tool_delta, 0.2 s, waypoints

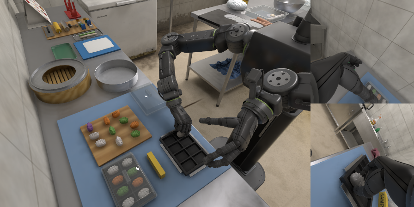R 110 630 445, -10 95 -30, 70 -15 -70, 18, tips 12 19 104, 13 62 105, 5 36 62, -8 34 55, -18 33 49. L 116 356 230, -87 48 11, 5 -14 99, 81, tips 13 10 103, 18 -89 104, 3 -90 105, -11 -90 102, -24 -88 86. Camera 671, 0 72 70, 100 0 0

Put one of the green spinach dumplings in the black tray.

R489498473500500500506t500495501i500500500m500500500r500500500l501499501 L500501501500500500500
